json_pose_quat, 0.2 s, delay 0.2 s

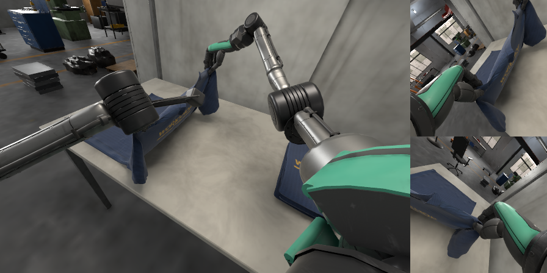R 666 -473 268, 18 8 -98, 88 44 19, 0, tips 22 48 122, 17 59 126, 5 39 120, -13 47 122, -28 50 110. L 483 -127 239, 30 -5 -95, -94 18 -31, 0, tips 14 -42 125, 22 -53 126, 5 -51 127, -12 -47 122, -28 -49 109. Base. Head -35 35. Camera 128 -52 503, 59 -47 -65, -57 -82 7
{"right": {"position": [0.666, -0.473, 0.268], "rotation": [0.054, 0.522, 0.847, 0.082], "gripper": 0.000, "thumb": [0.022, 0.048, 0.122], "index": [0.017, 0.059, 0.126], "middle": [0.005, 0.039, 0.120], "ring": [-0.013, 0.047, 0.122], "little": [-0.028, 0.050, 0.110]}, "left": {"position": [0.483, -0.127, 0.239], "rotation": [0.101, -0.630, 0.761, -0.118], "gripper": 0.000, "thumb": [0.014, -0.042, 0.125], "index": [0.022, -0.053, 0.126], "middle": [0.005, -0.051, 0.127], "ring": [-0.012, -0.047, 0.122], "little": [-0.028, -0.049, 0.109]}, "base": [0.000, 0.000, 0.000], "head": [-0.610, 0.611]}

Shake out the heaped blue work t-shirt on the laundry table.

{"right": {"position": [0.656, -0.474, 0.256], "rotation": [0.078, 0.529, 0.836, 0.123], "thumb": [0.020, 0.074, 0.106], "index": [0.019, 0.038, 0.117], "middle": [0.005, 0.038, 0.119], "ring": [-0.013, 0.048, 0.122]}, "left": {"position": [0.452, -0.147, 0.193], "rotation": [0.098, -0.616, 0.772, -0.125], "gripper": 0.001, "thumb": [0.020, -0.080, 0.103], "index": [0.019, -0.031, 0.115], "middle": [0.005, -0.036, 0.119], "ring": [-0.012, -0.048, 0.122], "little": [-0.028, -0.050, 0.109]}}
